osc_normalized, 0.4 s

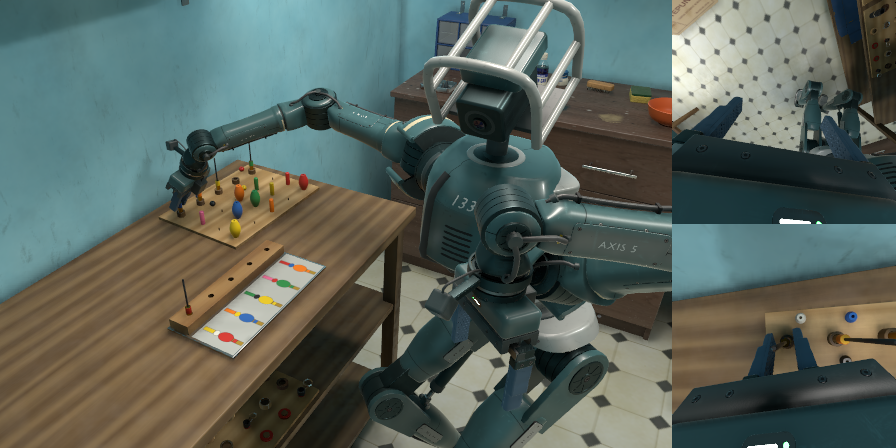R 566 -589 48, 36 -34 -87, -70 -72 0, 26. L 270 379 281, 0 0 -100, 0 -100 0, 110. Base. Camera 611 828 822, -27 -80 -53, -94 33 -2

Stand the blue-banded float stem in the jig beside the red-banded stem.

[0.000, 0.000, 0.000, 0.000, 0.000, 0.000, 1.00, 0.000, 0.000, 0.000, 0.000, 0.000, 0.000, -1.00, 0.000, 0.000, 0.000]
